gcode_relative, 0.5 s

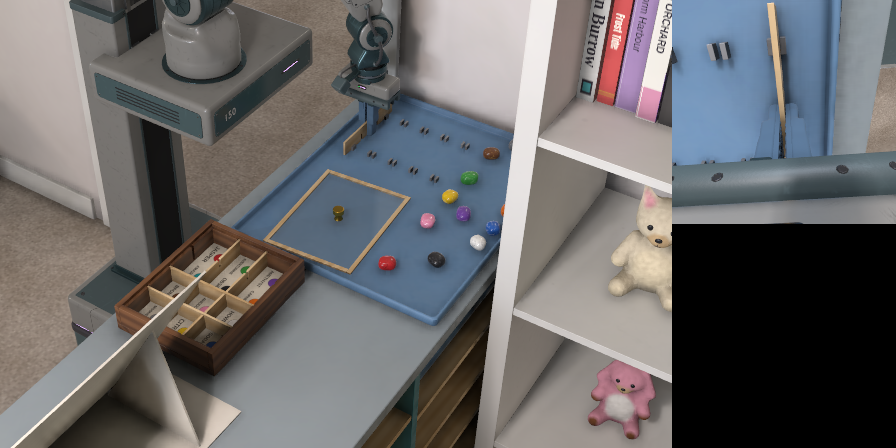R 385 89 17, 1 1 -100, -100 0 -1, 3. Base. Camera 1302 -1418 1291, -42 63 -65, 84 55 0

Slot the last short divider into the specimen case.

G91 G1 X0.1 Y-0.4 Z20.6 A0.0 B0.0 C-0.3 S0.0
